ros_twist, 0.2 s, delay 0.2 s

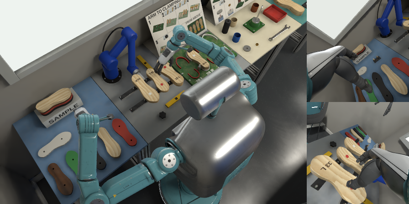R 496 -134 167, 0 0 -100, 1 100 0, 70, tips 15 4 124, 21 88 125, 4 90 126. L 399 390 331, 0 0 -100, -100 0 0, 96, tips 15 12 123, 21 -106 124, 4 -106 125. Base. Camera -130 463 1345, 37 -31 -88, -64 -77 0

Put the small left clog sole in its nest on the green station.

right_twist: {linear: {x: 0.013, y: 0.065, z: 0.000}, angular: {x: 0.00, y: 0.00, z: 0.00}}
right_gripper: {position: 0.070}
right_thumb: {thumb_x: 0.000, thumb_y: 0.000, thumb_z: 0.000}
right_index: {index_x: 0.000, index_y: 0.000, index_z: 0.000}
right_middle: {middle_x: 0.000, middle_y: 0.000, middle_z: 0.000}
left_twist: {linear: {x: 0.000, y: 0.000, z: 0.000}, angular: {x: 0.00, y: 0.00, z: 0.00}}
left_gripper: {position: 0.096}
left_thumb: {thumb_x: 0.000, thumb_y: 0.000, thumb_z: 0.000}
left_index: {index_x: 0.000, index_y: 0.000, index_z: 0.000}
left_middle: {middle_x: 0.000, middle_y: 0.000, middle_z: 0.000}
cmd_vel: {linear: {x: 0.000, y: 0.000}, angular: {z: 0.00}}
